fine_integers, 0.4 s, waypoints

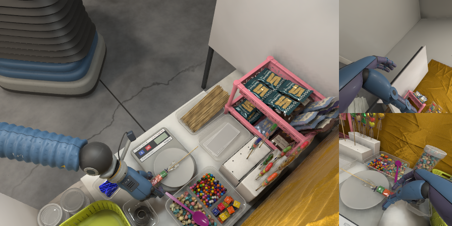R 688 -738 44, 31 31 -90, 71 -71 0, 27, tips 16 11 144, 15 70 142, 6 36 80, -8 31 71. L 562 22 246, 57 -80 17, -75 -59 -29, 116, tips 15 27 139, 23 -111 142, 6 -111 142, -11 -111 137. Camera 746 -970 866, -3 51 -86, 100 9 1
68829,-73840,4365,-26794,-11103,-6196,2734,1598,1068,14411,1471,7032,14188,641,3573,7997,-822,3145,7087,56228,2175,24550,14224,-10274,19724,11620,1506,2677,13883,2306,-11087,14217,605,-11079,14211,-1055,-11149,13747

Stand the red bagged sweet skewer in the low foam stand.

68837,-73758,4517,-26796,-11097,-6202,1873,1498,1568,14411,1471,6632,14188,665,3447,8074,-806,3129,7025,56237,2153,24538,14210,-10268,19734,11620,1505,2676,13883,2306,-11087,14217,605,-11079,14211,-1056,-11149,13747
